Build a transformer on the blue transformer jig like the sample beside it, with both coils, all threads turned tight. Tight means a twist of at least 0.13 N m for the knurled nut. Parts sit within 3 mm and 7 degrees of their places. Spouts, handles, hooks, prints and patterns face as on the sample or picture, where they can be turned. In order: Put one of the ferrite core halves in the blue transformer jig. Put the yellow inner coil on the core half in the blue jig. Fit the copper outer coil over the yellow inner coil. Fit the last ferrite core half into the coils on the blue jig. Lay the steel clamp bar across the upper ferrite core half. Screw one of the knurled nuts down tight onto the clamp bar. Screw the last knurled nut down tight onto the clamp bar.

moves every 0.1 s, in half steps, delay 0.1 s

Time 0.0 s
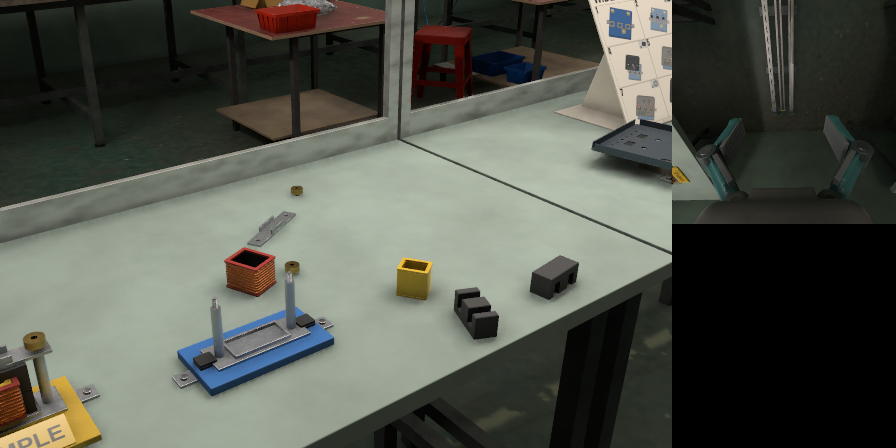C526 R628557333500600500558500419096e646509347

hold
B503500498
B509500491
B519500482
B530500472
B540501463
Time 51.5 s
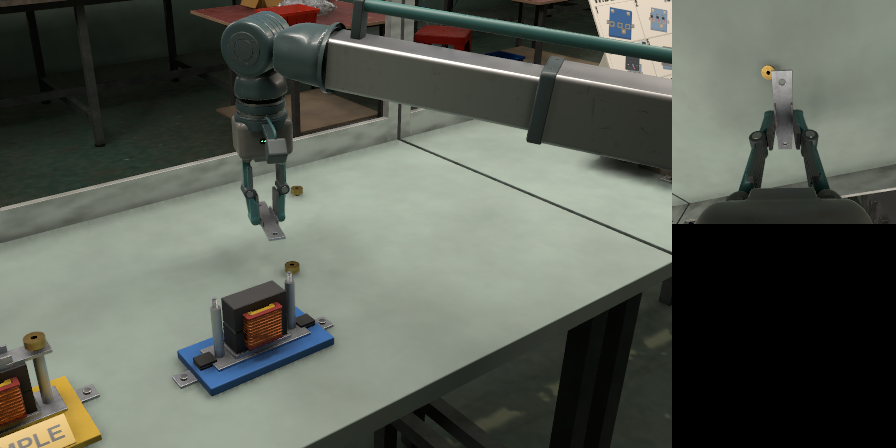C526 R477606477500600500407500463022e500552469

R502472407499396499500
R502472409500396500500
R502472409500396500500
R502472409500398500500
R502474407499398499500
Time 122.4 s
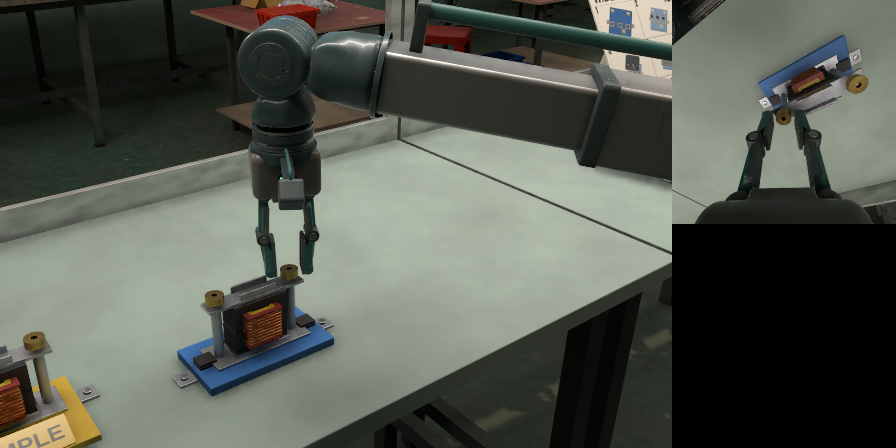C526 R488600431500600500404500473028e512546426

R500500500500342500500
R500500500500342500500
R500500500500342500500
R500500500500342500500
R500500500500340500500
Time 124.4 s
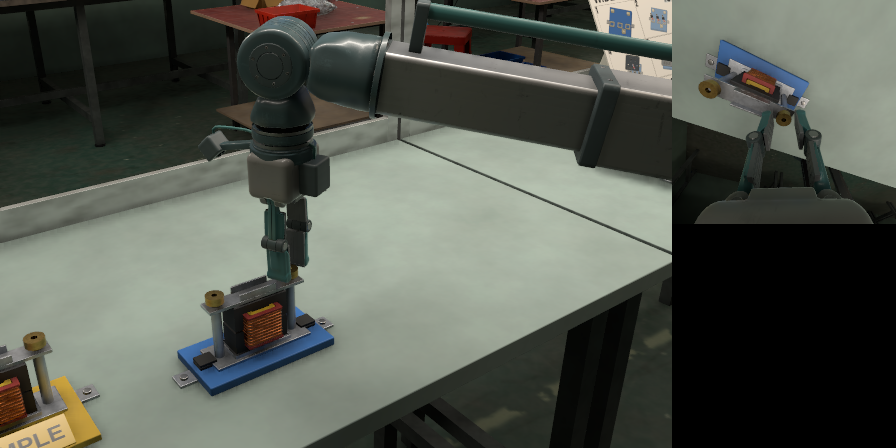C526 R488600431500600500542500591028e512546426

hold
R500500500500500500473
hold
hold
hold
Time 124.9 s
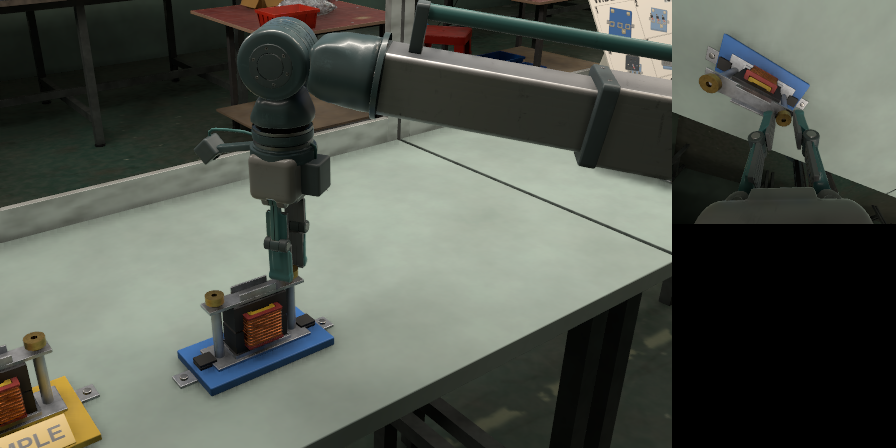C526 R487600430500600500538500593020e512547426

hold
hold
hold
hold
R500500500500546500500
R500500500500594500500
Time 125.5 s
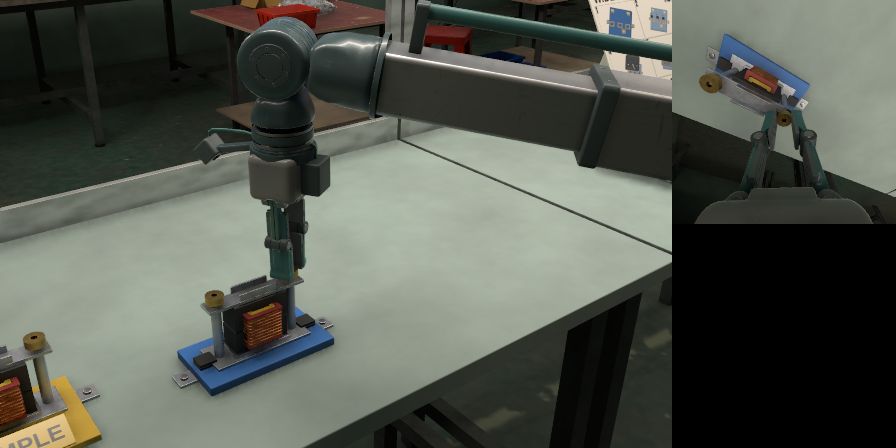C526 R487600430500600500538500592019e512547426

R500500500500634500500
R500500500500650500500
R500500500500654500500
R500500500500656500500
R500500500500658500500
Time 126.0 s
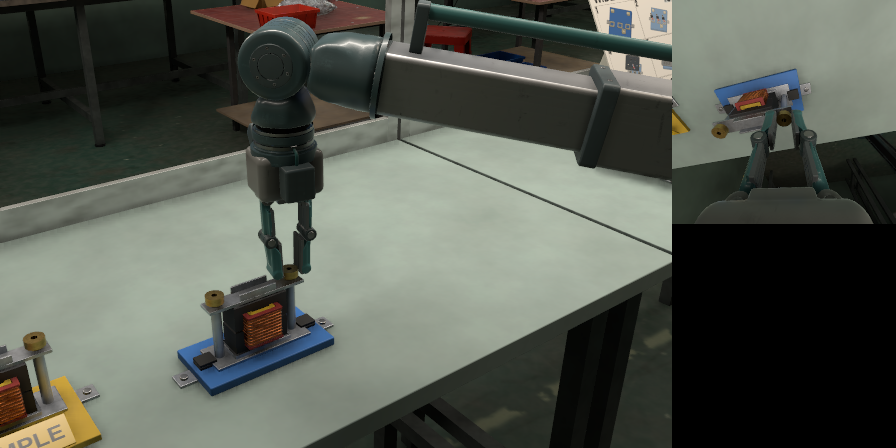C526 R488600431500600500595500531019e512547426

R500500500500658500500
R499500499500658500500
R499500499500658500500
R499500499500658500500
R499500499500658500500
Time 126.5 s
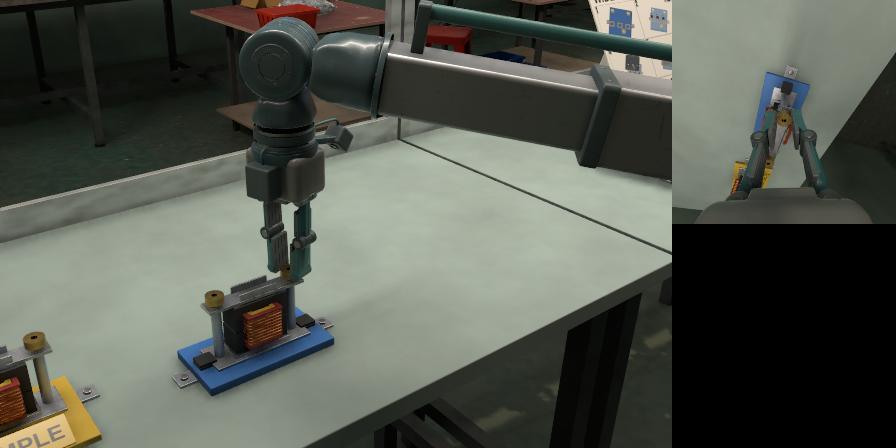C526 R488600431500600500575500434019e512547426

R497500500500658500500
R497500500500658500500
R497500500500660500500
R497498500500660500500
R497498500500660500500
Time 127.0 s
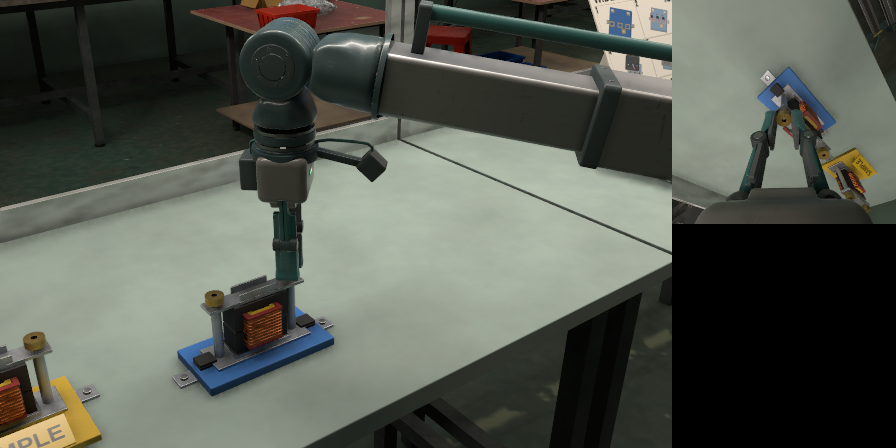C526 R488600430500600500481500402019e512547426

R497498500500658500500
R499498501500658500500
R499498501500658500500
R499498501500658500500
R499498501500658500500
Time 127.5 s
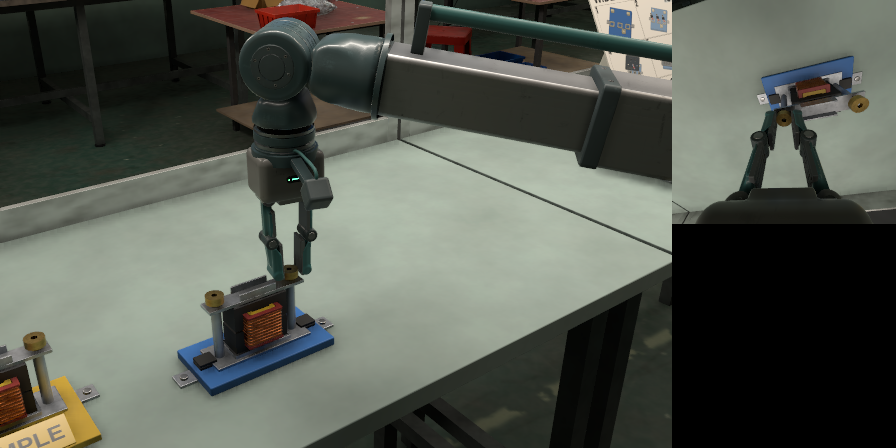C526 R488600430500600500405500468019e512547426

R499498501500658500500
R499498501500658500500
R499498501500658500500
R499498501500658500500
R500498503500660500500
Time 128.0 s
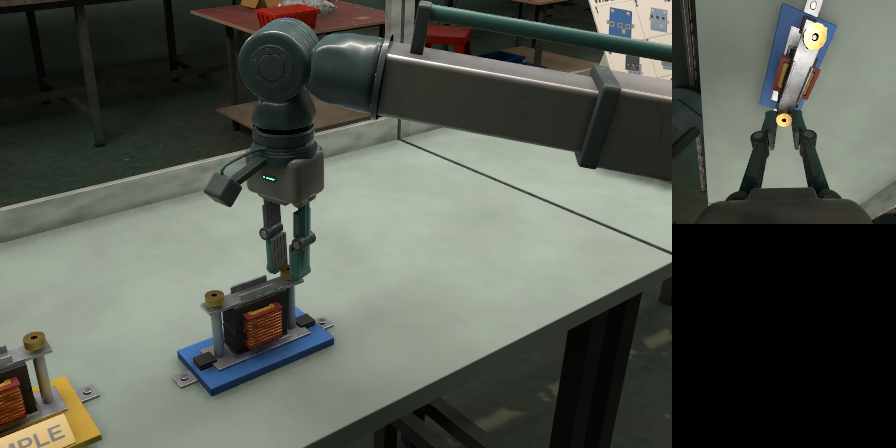C526 R488600430500600500424500565019e512547426

R501498501500652500510
R501498501500612500508
R500498500500566500500
R500500500
R499500499500504500500
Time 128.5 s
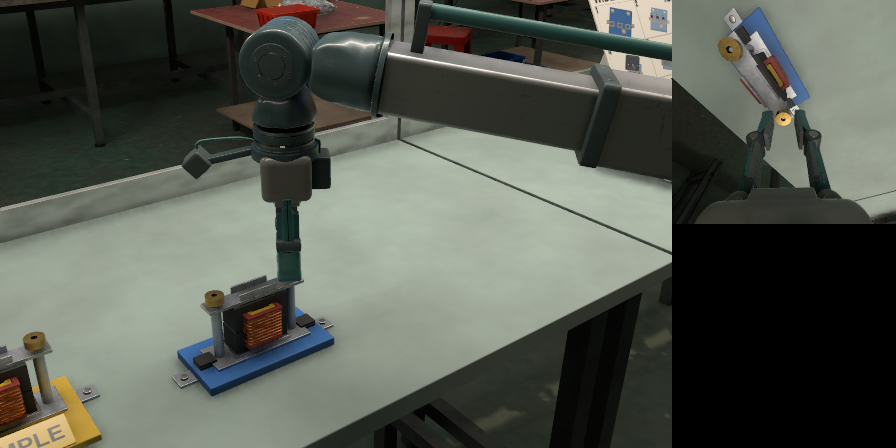C526 R488600431500600500493500600027e512546426

R500500500500464500500
R500498500500424500500
R500498500500390500500
R500498500500374500500
R500500500500368500500
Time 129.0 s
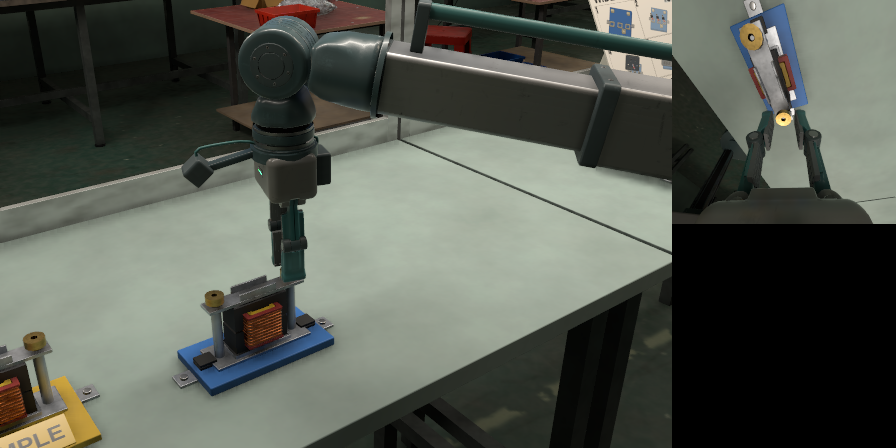C526 R487600431500600500458500591027e512546426

R500500500500368500500
R500500500500366500500
R500500500500366500500
R500500500500366500500
R500500500500366500500
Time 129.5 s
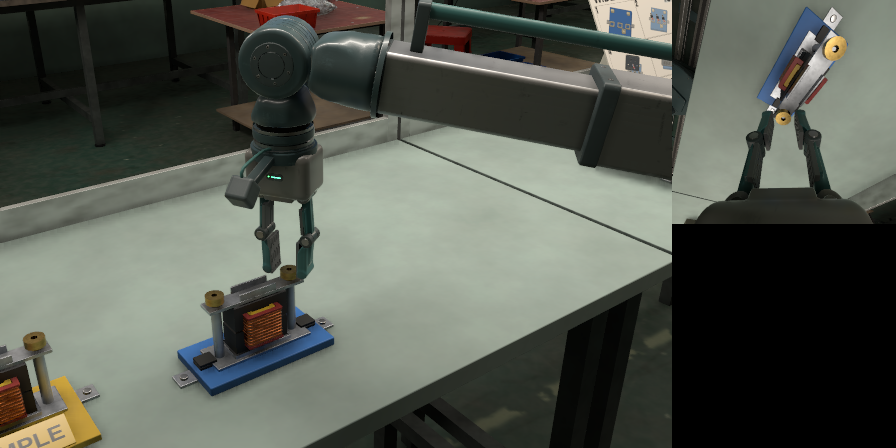C526 R487600430500600500403500526027e512546426

R500502500500366500500
R500502500500372500500
R500502500500406500500
R500502500500444500500
hold
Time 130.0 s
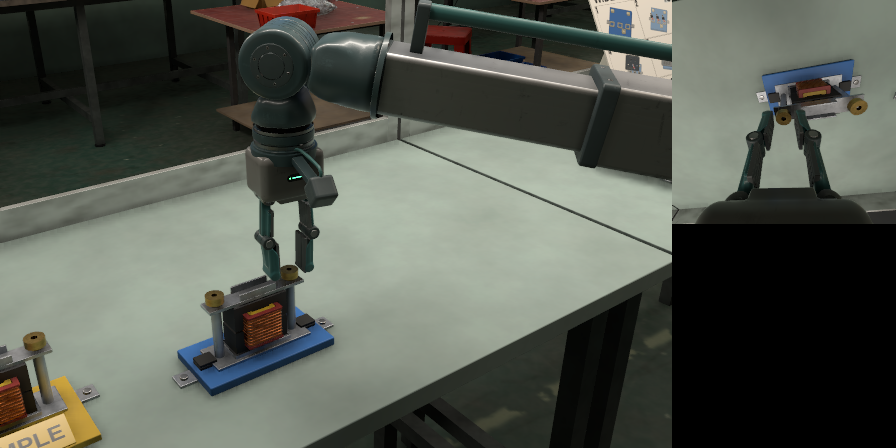C526 R487600431500600500414500449027e512546426

hold
hold
R500500500500500500473
hold
hold
hold
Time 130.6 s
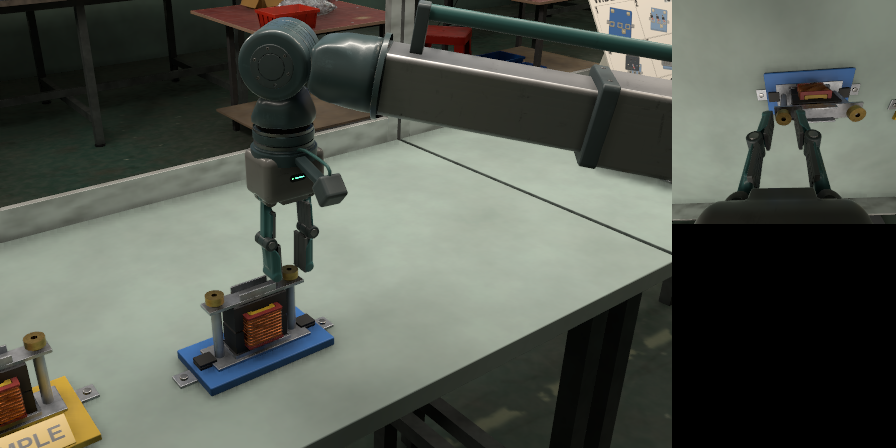C526 R487600431500600500417500444025e512547426

hold
hold
hold
hold
R500500500500538500500
R500500500500578500500
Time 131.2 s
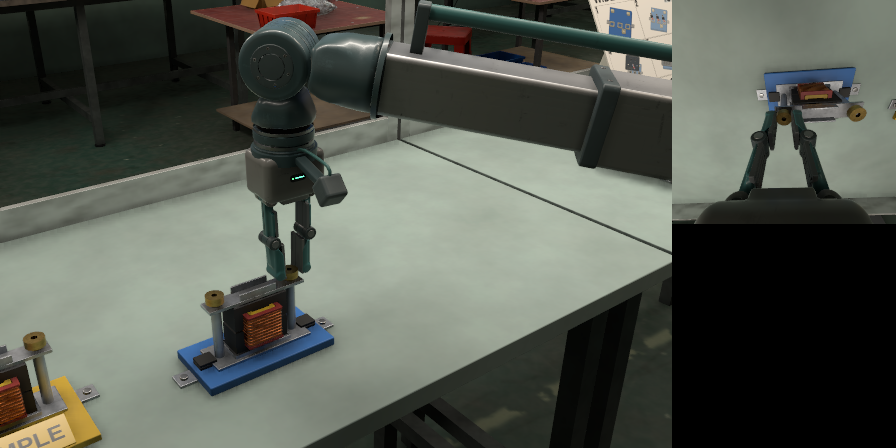C526 R488600431500600500417500444019e512547426

R500500500500612500500
R500500500500626500500
R499500499500632500500
R499500499500634500500
R499500499500634500500
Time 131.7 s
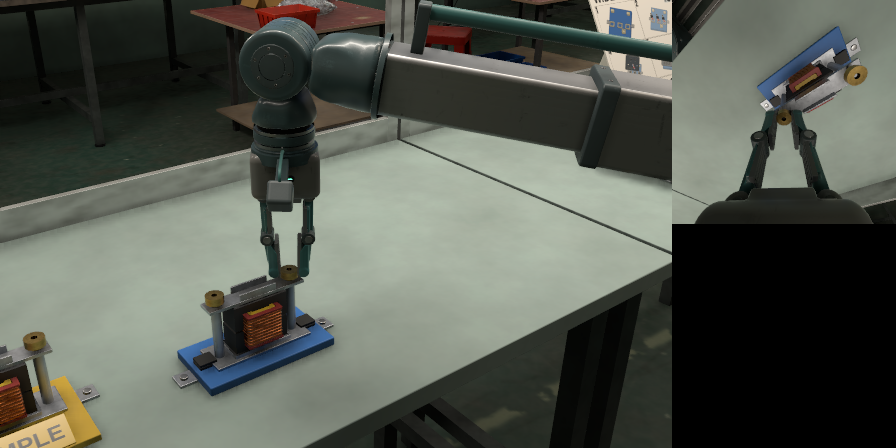C526 R488600431500600500400500504019e512547426

R500500500500480500500
hold
hold
hold
hold
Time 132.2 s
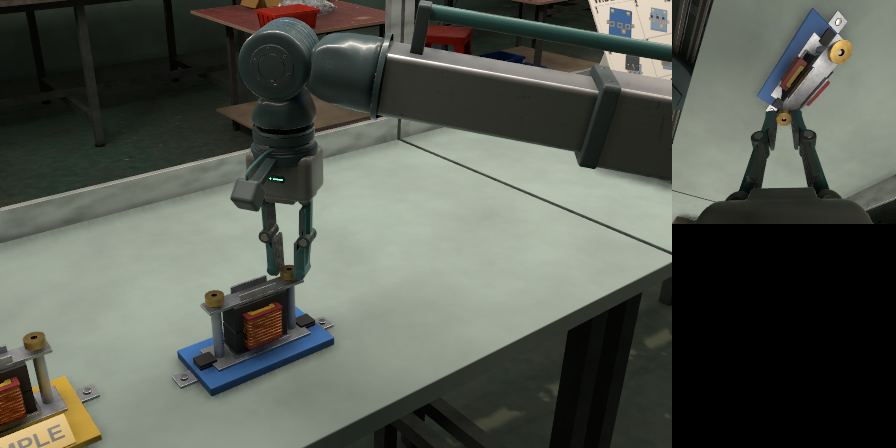C526 R488600430500600500402500522019e512547426

R500500500500516500500
R500500500500542500500
R500500500500558500500
R500500500500558500500
R500500500500544500500
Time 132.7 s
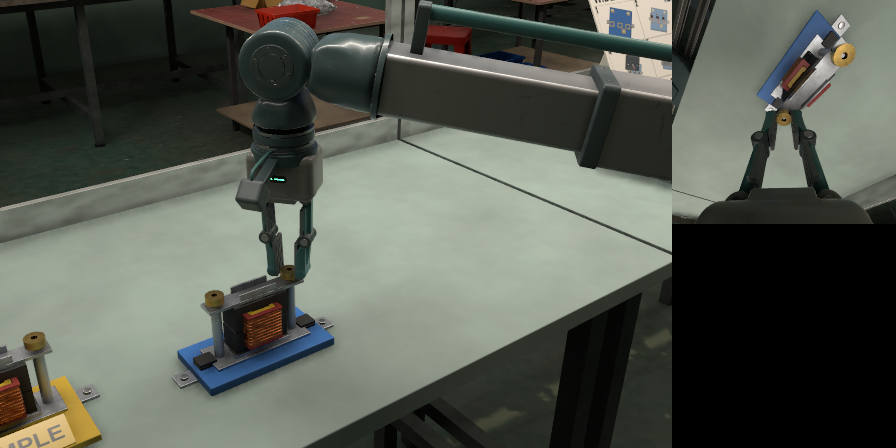C526 R488600430500600500404500528018e512547426

hold
hold
hold
hold
hold
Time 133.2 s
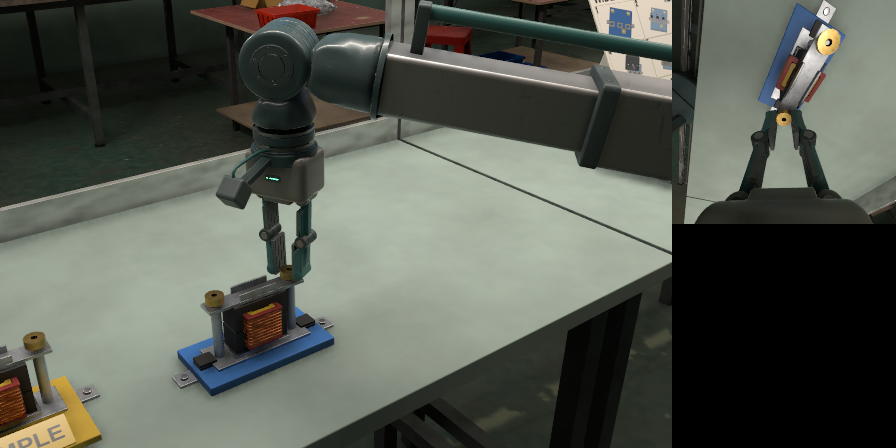C526 R488600430500600500410500544019e512547426

R500498500500502500510
R500496500500502500507
hold
hold
hold
hold
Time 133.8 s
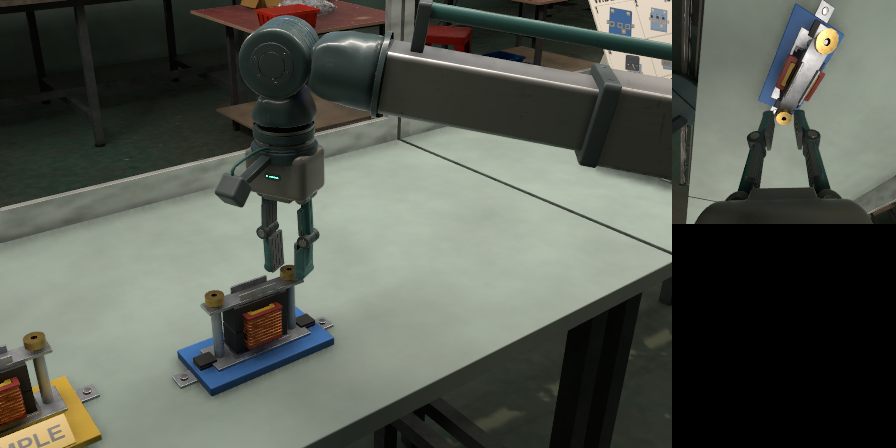C526 R488599430500600500411500545026e512546426

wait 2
R500482500
R500460500500500500540
R500430500500500500540
R500408500500500500540
R499408501500500500540
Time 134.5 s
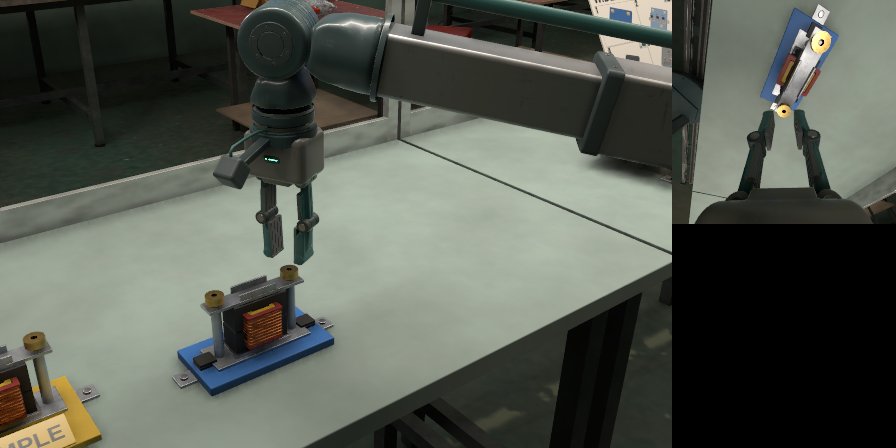C526 R488593430500600500411500545026e512542426

R500420500500500500540
R500448500500500500540
R500472500500500500540
R500490500
hold
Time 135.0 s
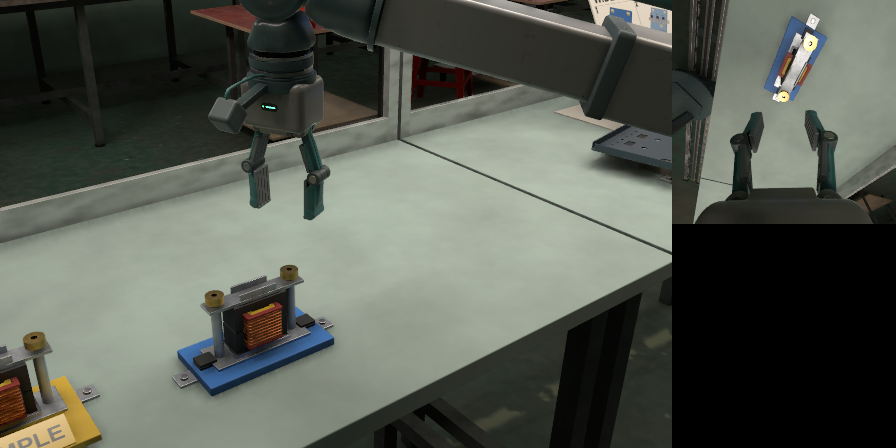C526 R488581430500600500411500545061e512530426

hold
hold
hold
hold
hold
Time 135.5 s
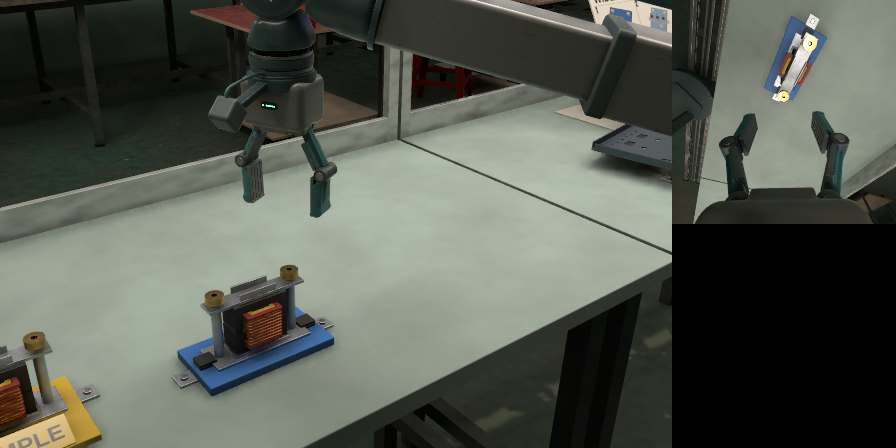C526 R488581431500600500411500545070e512530426

hold
hold
hold
hold
hold
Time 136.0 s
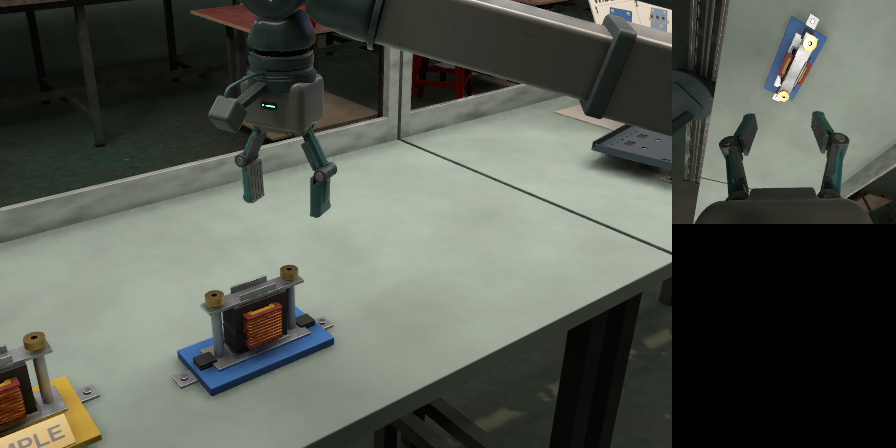C526 R488581431500600500411500545070e512530426

done
